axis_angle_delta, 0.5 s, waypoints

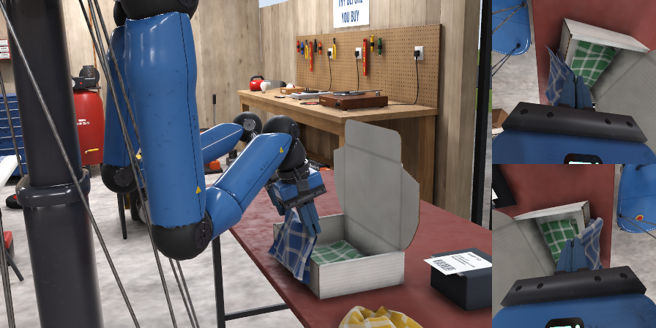R 389 -19 139, 30 3 -95, -95 -1 -30, 4. L 385 151 131, 30 -30 -90, 95 11 28, 6. Base. Camera -7 -1003 527, 25 94 -22, 96 -26 -5

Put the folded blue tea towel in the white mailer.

right position: 9.6 0.1 -4.8; rotation: 0.27 0.96 -0.01 0.7; gripper: 0.5
left position: 8.8 0.1 -4.3; rotation: 0.98 0.17 -0.03 3.2; gripper: 0.4
base: 0.0 0.0 0.0
